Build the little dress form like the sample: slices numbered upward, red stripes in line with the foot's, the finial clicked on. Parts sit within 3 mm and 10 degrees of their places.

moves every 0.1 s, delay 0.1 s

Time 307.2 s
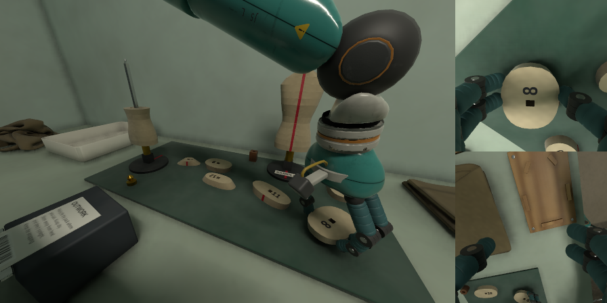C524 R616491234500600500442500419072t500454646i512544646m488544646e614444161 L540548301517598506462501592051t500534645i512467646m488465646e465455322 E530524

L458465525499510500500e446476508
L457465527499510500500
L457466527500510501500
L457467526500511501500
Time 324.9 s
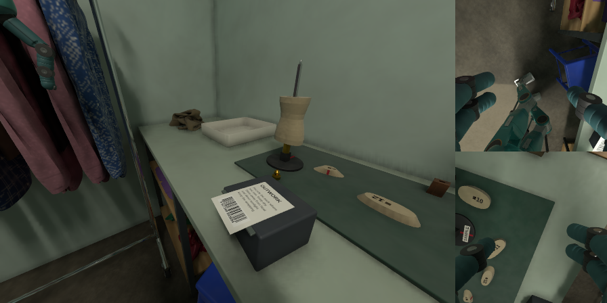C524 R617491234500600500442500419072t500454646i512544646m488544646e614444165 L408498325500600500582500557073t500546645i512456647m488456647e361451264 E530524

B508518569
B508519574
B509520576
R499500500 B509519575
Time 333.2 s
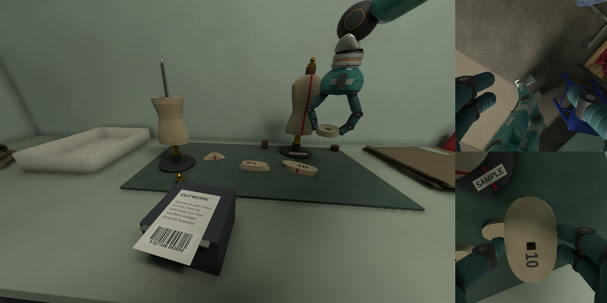C524 R566524358500600501581500442048t500467645i512532647m488532647e611436307 L393498156500600500456500590073t500546645i512456647m488456647e444451102 E448524

R447467492500516500500e489504518
R447468495500517500500
R447469498499517501500
R446469500499517501500
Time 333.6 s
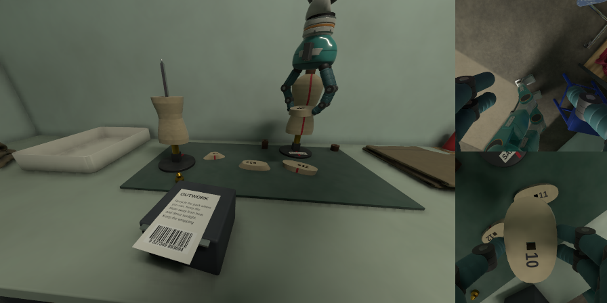C524 R544509356500600501565500424048t500467645i512532647m488532647e605438316 L393498156500600500456500590073t500546645i512456647m488456647e444451102 E448524

R446470503500517500500
R446471505500517500500
R445471507500517500500
R445471508500517500500
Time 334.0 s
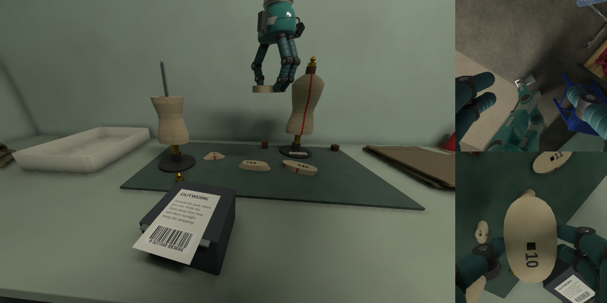C524 R520497358501600500545500410048t500467645i512532647m488532647e589444332 L393498156500600500456500590073t500546645i512456647m488456647e444451102 E448524

R446471508500517501500e448511529
R446471509500517501500e443506524
R445471509501517500500e440502518
R445474509501517499500e438499512
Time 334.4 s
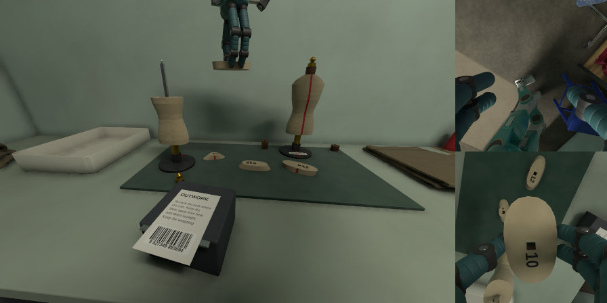C524 R497484362501600500521499402048t500467645i512532647m488532647e565448343 L393498156500600500456500590073t500546645i512456647m488456647e444451102 E448524

R444475509501516500500e439490504
R444481509500516500500e440481496
R442486510501515501500e437484492
R443493510501512501500e438491488
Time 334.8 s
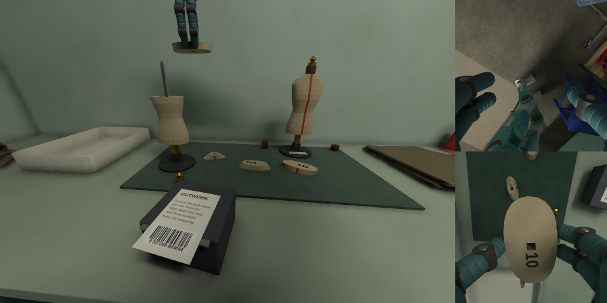C524 R473475366500600500497500400048t500467645i512532647m488532647e538442343 L393498156500600500456500590073t500546645i512456647m488456647e444451102 E448524

R453504509501509500500
R467504507501506501500
R483503504
hold
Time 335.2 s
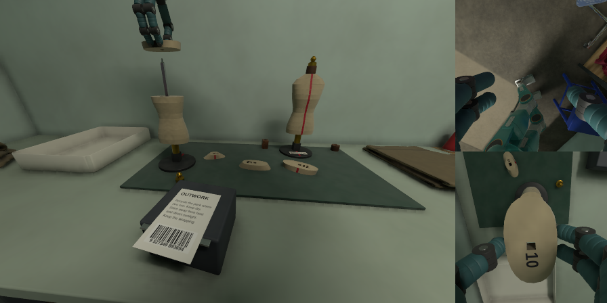C524 R458476369500600499488499401048t500467645i512532647m488532647e521441339 L393498156500600500456500590073t500546645i512456647m488456647e444451102 E448524

hold
hold
hold
hold
R500501500
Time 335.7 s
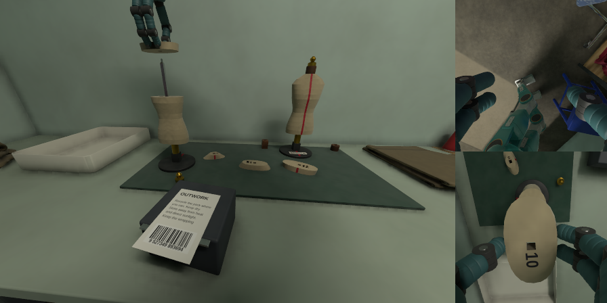C524 R458476369500600500488500401048t500467645i512532647m488532647e521441339 L393498156500600500456500590073t500546645i512456647m488456647e444451102 E448524

R500504500
R500506500
R500506499
R500505499
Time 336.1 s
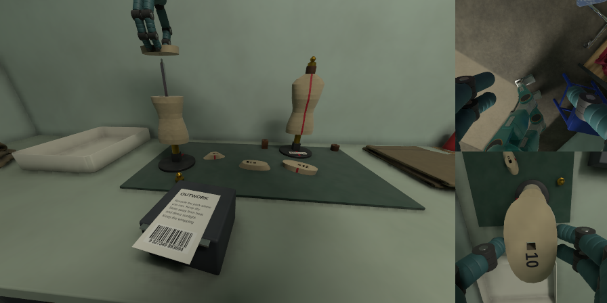C524 R458478369500600500488500401048t500467645i512532647m488532647e522442339 L393498156500600500456500590073t500546645i512456647m488456647e444451102 E448524

R500505500499501500500
R500506500
R500506500
R501506500
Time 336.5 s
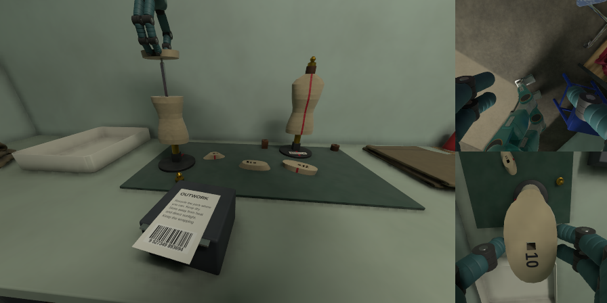C524 R458481369500600499487499401048t500467645i512532647m488532647e522444340 L393498156500600500456500590073t500546645i512456647m488456647e444451102 E448524

R501505500
R500505500
R499506500
R500506500
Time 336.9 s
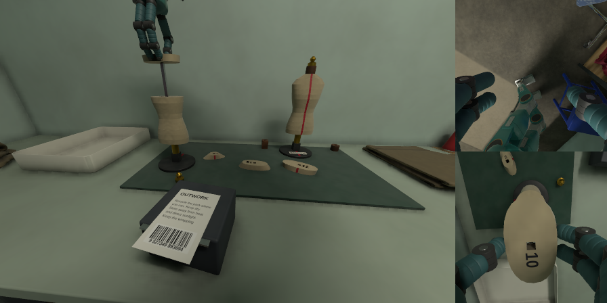C524 R458483369500600499487499401048t500467645i512532647m488532647e523445340 L393498156500600500456500590073t500546645i512456647m488456647e444451102 E448524

R500505500
hold
hold
hold
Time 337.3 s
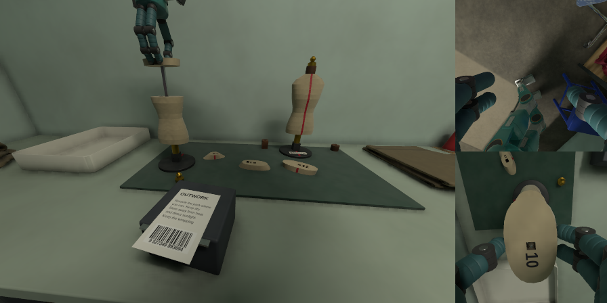C524 R458485369500600499487499401048t500467645i512532647m488532647e523445341 L393498156500600500456500590073t500546645i512456647m488456647e444451102 E448524

R500509500
R501518500
R501524501500499499500
R500526501
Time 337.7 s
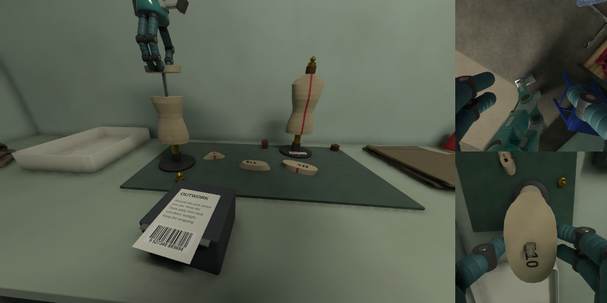C524 R458491369501600499487499401048t500467645i512532647m488532647e525448342 L393498156500600500456500590073t500546645i512456647m488456647e444451102 E448524

R500528500
R501527500
R500521500
R500514500t500512497i500491498m500490498
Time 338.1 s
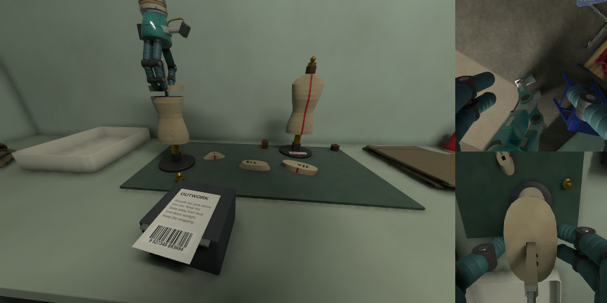C524 R458502369501600499488499401048t500467645i512532647m488532647e526453343 L393498156500600500456500590073t500546645i512456647m488456647e444451102 E448524

R500507500t500504499i500497499m500497499
Rt500499500i500501500m500501500
Rt500498500i500502500m500502500
Rt500497500i500503500m500503500
Rt500496500i500504500m500504500
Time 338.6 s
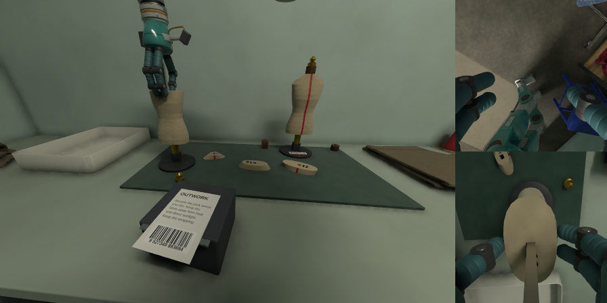C524 R458504369501600499488499401053t500464645i512534646m488534646e526454344 L393498156500600500456500590073t500546645i512456647m488456647e444451102 E448524

Rt500490500i500510500m500510500
Rt500492500
Rm500506500
hold
